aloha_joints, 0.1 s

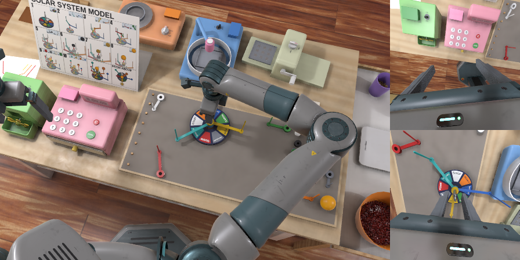R joints 99 53 -103 112 -88 82 -12, 563 -299 121, 1 0 -100, 94 -35 1, 40. L joints 107 50 -82 119 -70 103 -108, 493 247 304, 0 0 -100, 0 -100 0, 128. Torso joints 632. Base. Camera 83 -232 1177, 37 -1 -93, -4 -100 -1
[1.872, 0.871, -1.436, 2.069, -1.222, 1.792, -1.893, 1.00, 1.721, 0.930, -1.789, 1.948, -1.530, 1.438, -0.210, 0.31, 0.632, 0.000, 0.000, 0.000]

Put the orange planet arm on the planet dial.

[1.873, 0.871, -1.436, 2.069, -1.222, 1.793, -1.892, 1.00, 1.814, 1.006, -1.741, 2.004, -1.442, 1.544, -0.232, 0.31, 0.632, 0.000, 0.000, 0.000]
